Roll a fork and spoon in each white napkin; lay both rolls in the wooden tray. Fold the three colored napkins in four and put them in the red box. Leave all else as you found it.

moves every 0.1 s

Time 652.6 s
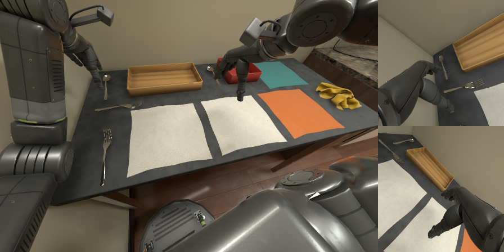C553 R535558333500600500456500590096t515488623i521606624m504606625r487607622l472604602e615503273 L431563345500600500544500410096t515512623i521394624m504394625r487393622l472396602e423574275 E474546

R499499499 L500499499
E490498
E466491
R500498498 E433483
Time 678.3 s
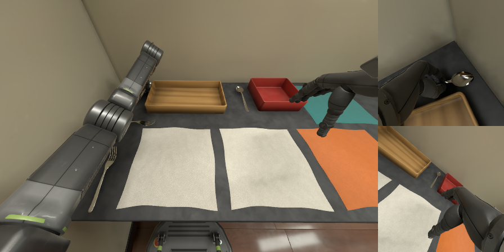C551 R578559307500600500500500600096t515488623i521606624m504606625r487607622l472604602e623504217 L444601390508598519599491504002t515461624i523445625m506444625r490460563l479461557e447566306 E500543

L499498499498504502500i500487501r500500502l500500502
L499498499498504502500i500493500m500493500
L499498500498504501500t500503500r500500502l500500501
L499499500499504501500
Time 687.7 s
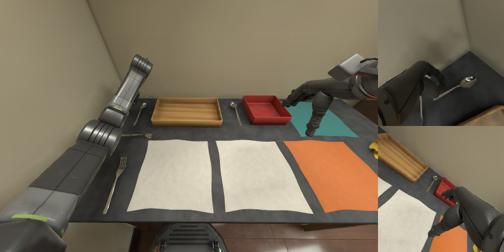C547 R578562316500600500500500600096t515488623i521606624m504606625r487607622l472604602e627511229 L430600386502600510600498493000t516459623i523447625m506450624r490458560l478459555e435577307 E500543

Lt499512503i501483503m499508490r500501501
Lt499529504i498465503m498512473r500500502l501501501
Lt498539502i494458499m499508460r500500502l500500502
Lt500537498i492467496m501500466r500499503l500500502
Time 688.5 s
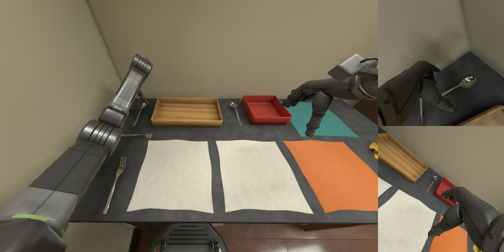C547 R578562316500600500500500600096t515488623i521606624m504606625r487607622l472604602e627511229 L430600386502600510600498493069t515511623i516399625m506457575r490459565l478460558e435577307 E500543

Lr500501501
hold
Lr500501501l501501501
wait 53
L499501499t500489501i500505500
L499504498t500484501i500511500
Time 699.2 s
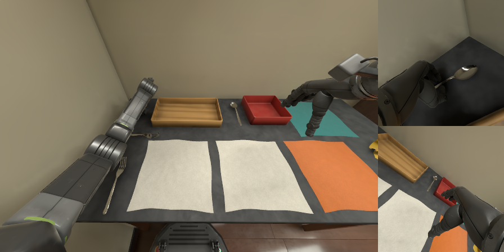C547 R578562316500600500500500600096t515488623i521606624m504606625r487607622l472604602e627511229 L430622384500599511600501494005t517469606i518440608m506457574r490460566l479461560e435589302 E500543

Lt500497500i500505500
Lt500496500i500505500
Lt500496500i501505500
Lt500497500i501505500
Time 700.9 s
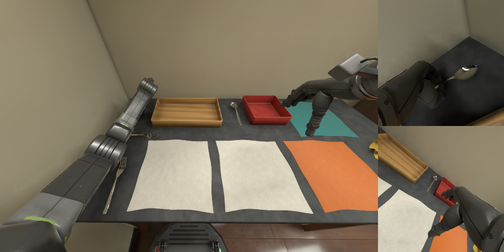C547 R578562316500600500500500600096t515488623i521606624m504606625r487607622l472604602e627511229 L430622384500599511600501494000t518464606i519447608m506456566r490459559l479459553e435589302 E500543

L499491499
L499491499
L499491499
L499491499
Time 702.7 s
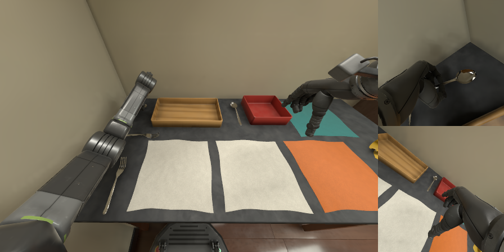C547 R578562316500600500500500600085t515488623i518605624m504570617r487578621l473590608e627511229 L430615384500599511600501494000t518465607i520448608m506455563r490457556l478458551e435587304 E500543

Ri498500500m502484466r503476452l505461452
Rl502488465
Rl500501484
Rr500500498l500501496
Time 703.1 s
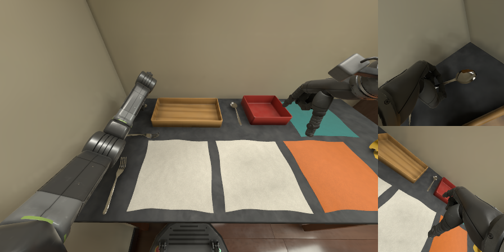C547 R578562316500600500500500600072t515488623i515605624m506544575r490540567l479538563e627511229 L430615384500599511600501494000t518465607i520448608m506455563r490457556l478458551e435587304 E500543

R499499499m500500499l500501497
R502498500501501500500
R508498502501503501500
R515497504502506502500e508514498
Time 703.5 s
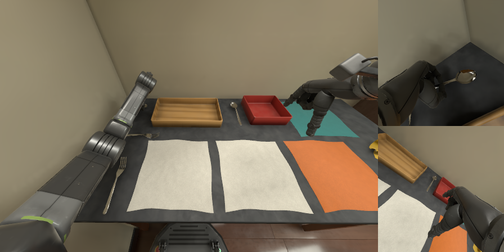C547 R579561316499600500500500600072t515488623i515606624m506544574r490540566l478539560e628512228 L430615384500599511600501494000t518465607i520448608m506455563r490457556l478458551e435587304 E500543

R522498507503508503500e512521497
R528499508504510504500e514528497
R532501510505512504500e515533497
R536504511505515505500e515538499
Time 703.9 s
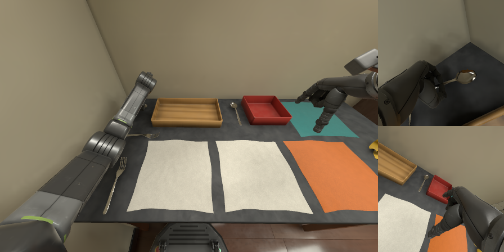C547 R590562320494600506514495599072t515488623i515606624m506544574r490540566l478539560e633522227 L430615384500599511600501494000t518465607i520448608m506455563r490457556l478458551e435587304 E500543

R538509513504516506500e515544502
R538514515503517507500e513548508
R535520517502517507500e511552513
R530524520502517507500e508553518
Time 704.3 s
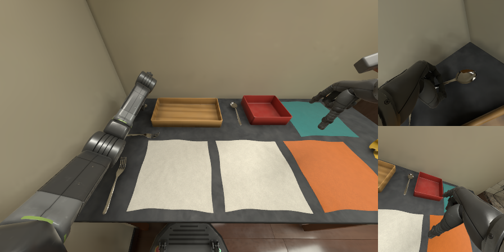C547 R604567326486598512537494593072t515488623i515606624m506544574r490540566l478539560e638541230 L430615384500599511600501494000t518465607i520448608m506455563r490457556l478458551e434587304 E500543

R524528523501516506500e504554525
R515531526500516506500e498554533
R506534530499515505500e493553539
R496532533498514504500e487547546
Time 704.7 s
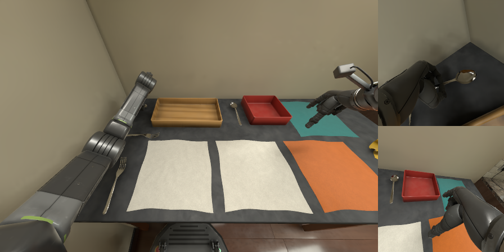C547 R611579337480597516556498583072t515488623i515606624m506544574r490540566l478539560e638562242 L430615384500599511600501494000t518465607i520448608m506455563r490457556l478458551e434587304 E500543

R486528536498512503500e482541549
R476523537498510501500e477534553 Lt501494496i500503499
R468517537499509499500e473527553
R463510535500508497500e469520553
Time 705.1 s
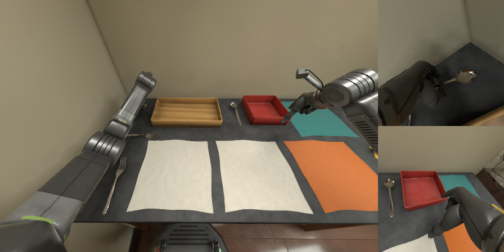C547 R604589351480597516567502574072t515488623i515606624m506544574r490540566l478539560e629576261 L430615384500599511600501494000t518465607i519448608m506455563r490457556l478458551e434587303 E500543

R459503534501507495500e467513551
R458497530501506494500e466507548
R457492527502505494500e466502544
R459489523503505494500e467498539
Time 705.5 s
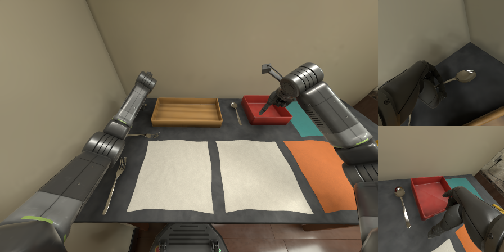C547 R590590363487598518573497568072t515488623i515606624m506544574r490540566l478539560e616579280 L430615384500599511600501494000t518464606i519447609m506455563r490457556l478458551e434587303 E500543

R463486518504504494500
R467485514504503494500
R472486510504503495500
R478488507503502496500 Lt500497499i501505497
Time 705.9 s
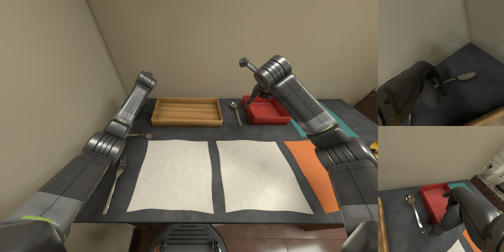C547 R575584371497597524576487564072t515488623i515606624m506544574r490540566l478539560e606577291 L430614384500599511600501494000t519462605i519447609m506455563r490457556l478458551e435587303 E500543

R486491504503501497500
R492494502
hold
hold
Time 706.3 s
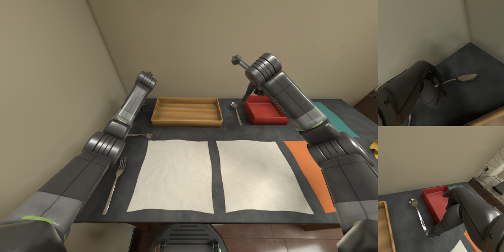C547 R572582372500597526576483562072t515488623i515606624m506544574r490540566l478539560e602576294 L430615384500599511600501494000t519463605i520447609m506455563r490457556l478458551e435587303 E500543

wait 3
R499498498
Li501506496
hold
hold
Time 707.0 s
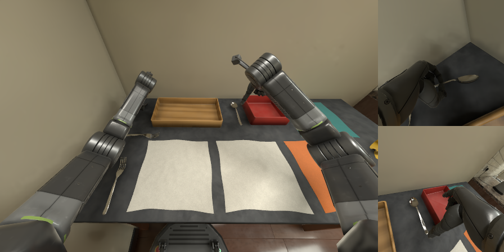C547 R571582372500597526576484563072t515488623i515606624m506544574r490540566l478539560e602576294 L430615384500599511600501494000t519463605i520447609m506455563r490457556l478458551e435587303 E500543

R499499500500503500500t500504501i500496501
R498500502500505501500t500510502i500491502
R497500503499506501500t500511501i500488501
R497501503499506501500t500511500i500487496
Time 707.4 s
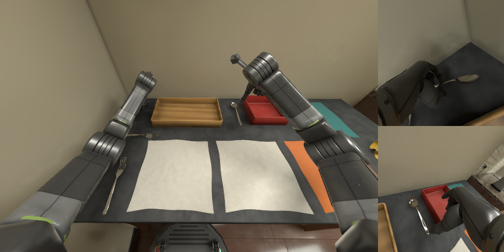C547 R571583373500597525580485559058t515497625i515596626m506544574r490540566l478539560e600576296 L430615384500599511600501494000t519463605i520447609m506455563r490457556l478458551e435587303 E500543

R497501504499507502500t500510495i500489492
R497503504500508502500t500510489i500489485 Lt500498500i500506495
R497503505500508502500t501512483i501489486
R497505505500509502500t500510486i501490491
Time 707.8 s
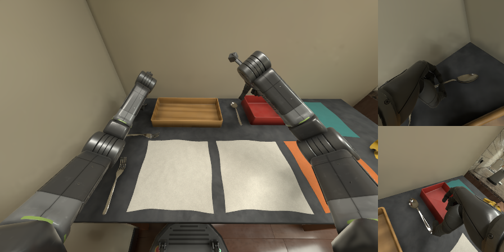C547 R570584375500597525585487551035t516512614i516578610m506544574r490540566l478539560e596576298 L430614384500599511600501494000t518464606i520447609m506455563r490457556l478458551e435587303 E500543

R498506506499510502500t500511492i501490497
R498508507499510502500t501510498i501495500
R498508508499510502500t501504500i501495500e487497507
R499509508499510502500
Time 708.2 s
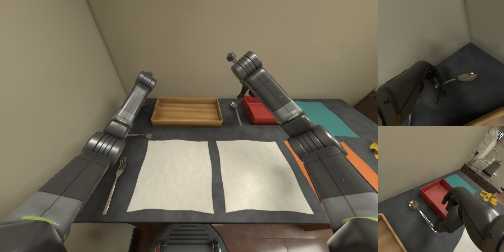C547 R569587378500597523592490539018t517523607i517569608m506544574r490540566l478539560e591576301 L430615384500599511600501494000t518464606i520447609m506455563r490457556l478458551e435587303 E500543

R499510508499511502500t500499500i500498500
R499512507499511503500t500501500
R499512507500511503500t500503500
R500512508500510502500t500501499i500498499
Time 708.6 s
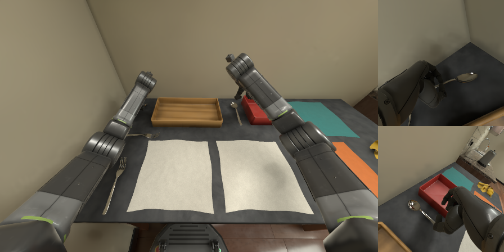C547 R569592381500598522596494526017t517524607i517568608m506544574r490540566l478539560e585576303 L430615384500599511600501494000t518464606i520447609m506455563r490457556l478458551e435587303 E500543

R500511508500509502500t500505498i501494498m500500497r500500498l501500498
R499510507499509502500t500501500i500499500m499500500r500501500l501500500
R500510506499509502500t500501501i499502501m500500501
R500510506499508502500r500500501
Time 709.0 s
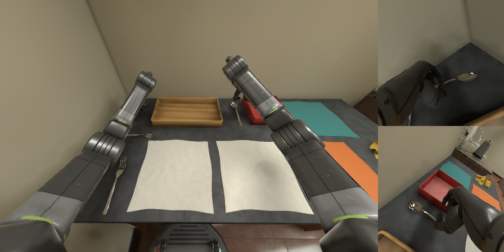C547 R569596384500598521599497514013t517527606i518565607m506544573r490540566l479539559e579575305 L430615384500599511600501494000t518464606i520447609m506455563r490457556l478458551e435587303 E500543

R501510506499507501500i500502500
R500510505499506501500
R501510505498506501500
R501510504498505501500
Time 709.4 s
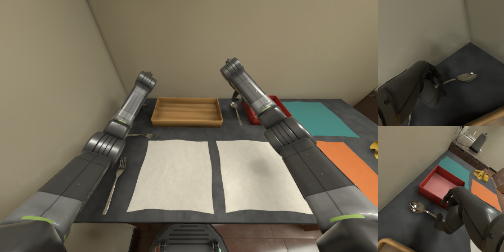C547 R569602387500598518600499503014t517527607i517568607m506544574r490540566l479539560e574574307 L430615384500599511600501494000t518464606i520447609m506455563r490457556l478458551e435587303 E500543

R501506503499504501500
hold
hold
hold
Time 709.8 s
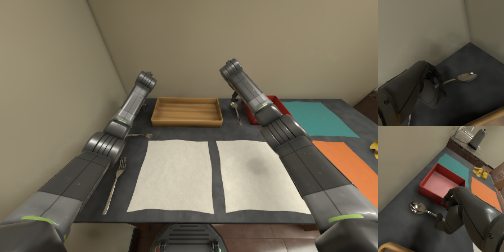C547 R570603388500598517600500500014t517527607i517568607m506544574r490540566l479539560e572573307 L430615384500599511600501494000t518464606i520447609m506455563r490457556l478458551e435587303 E500543

R501503498
R501508498499499500500
R501513499
R500514499498500500500
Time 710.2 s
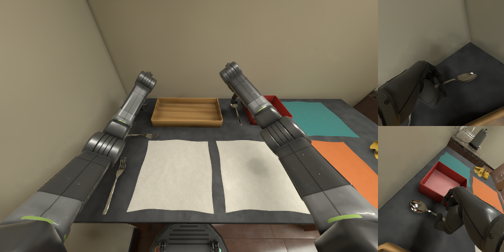C547 R570607388500599516600500501014t517527607i517568607m506544574r490540566l479539560e572575307 L430615384500599511600501494000t518464606i520447609m506455563r490457556l478458551e435587303 E500543

R500516499
R500515499
R501514499499500500500
R501511499
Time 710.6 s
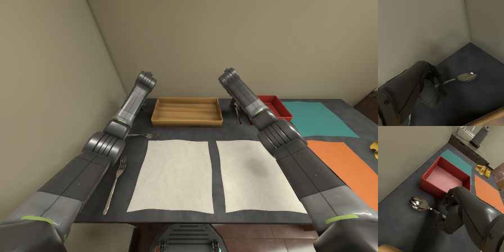C547 R570613388500599514600500500014t517527607i517568607m506544574r490540566l479539560e571577307 L430615384500599511600501494000t518464606i520447609m506455563r490457556l478458551e435587303 E500543

R500506499
hold
hold
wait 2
R501499498i499500501
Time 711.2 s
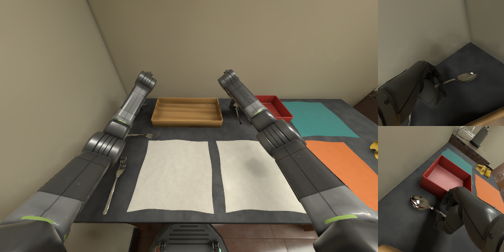C547 R570615388500599514600500500014t517527607i517568607m506544574r490540566l479539560e570577307 L430615384500599511600501494000t518464606i520447609m506455563r490457556l478458551e435587303 E500543

hold
hold
R501499499
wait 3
R500500499i500500499
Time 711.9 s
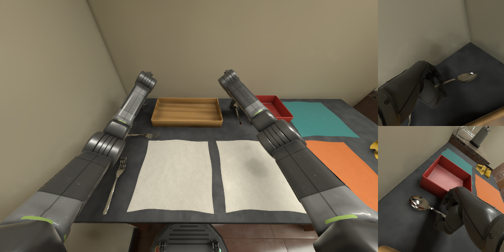C547 R570615388500599514600500500014t517526607i517568608m506544574r490540566l479539560e570578307 L430615384500599511600501494000t518464606i520447609m506455563r490457556l478458551e435587303 E500543

R500502499
R501504498
R501506498
R501506498
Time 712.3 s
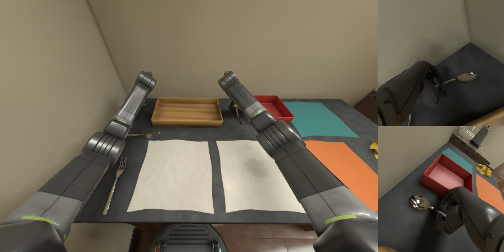C547 R570617388500599514600500500014t517526607i517568607m506544574r490540566l479539560e570578306 L430615384500599511600501494000t518464606i520447609m506455563r490457556l478458551e435587303 E500543

R501506499
R500504499500500500500
R500504499
R500504499
